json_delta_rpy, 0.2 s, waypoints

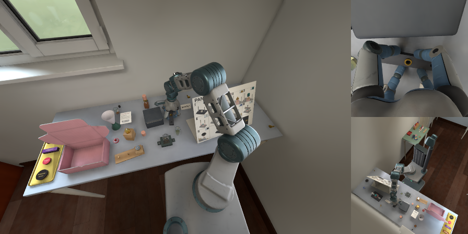R 561 135 819, -1 5 -100, 81 -58 -4, 62, tips 0 -40 155, 27 0 158, 0 41 156, -27 0 157. Base. Head -6 54. Camera 13 156 1555, 58 -6 -81, -10 -100 0

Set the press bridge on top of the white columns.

{"arm": {"position": {"x": -0.1, "y": 0.0, "z": 0.9}, "rotation": {"roll": -0.4, "pitch": -0.1, "yaw": -0.8}, "grip": 0.29, "thumb": {"thumb_x": 0.0, "thumb_y": 7.6, "thumb_z": -1.4}, "index": {"index_x": -24.9, "index_y": 0.0, "index_z": -12.6}, "middle": {"middle_x": 0.0, "middle_y": -19.0, "middle_z": -6.0}, "ring": {"ring_x": 20.8, "ring_y": 0.0, "ring_z": -10.2}}, "base": {"forward": -0.2, "left": 0.0, "turn_left": 0.0}}
